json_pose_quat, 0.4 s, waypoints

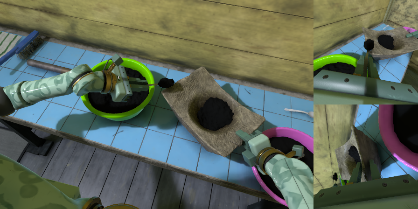R 529 -495 131, 69 34 -64, -41 -54 -74, 24. L 618 -149 190, 49 -70 -53, -85 -52 -9, 12. Camera 202 -296 766, 52 13 -85, 23 -97 -1
{"right": {"position": [0.529, -0.495, 0.131], "rotation": [0.324, -0.832, 0.356, -0.274], "gripper": 0.024}, "left": {"position": [0.618, -0.149, 0.190], "rotation": [0.201, 0.750, -0.447, 0.443], "gripper": 0.012}}

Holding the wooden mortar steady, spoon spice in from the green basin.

{"right": {"position": [0.530, -0.494, 0.132], "rotation": [0.327, -0.831, 0.356, -0.276], "gripper": 0.018}, "left": {"position": [0.580, -0.252, 0.186], "rotation": [0.236, 0.755, -0.450, 0.413], "gripper": 0.002}}
